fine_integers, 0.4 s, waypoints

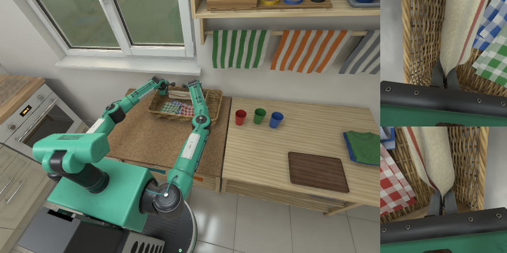R 902 -142 72, 42 0 -91, 91 3 42, 5. L 900 114 73, 41 0 -91, -91 -2 -41, 3. Base. Camera -38 -446 1038, 54 24 -80, 27 -96 -11
90227,-14204,7170,19564,20086,4303,519,90032,11417,7290,-20042,19677,-4307,346,0,0,0

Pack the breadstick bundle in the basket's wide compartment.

90494,-14237,5127,19566,20076,4330,408,90265,11321,5267,-20033,19680,-4314,341,-5,16,1
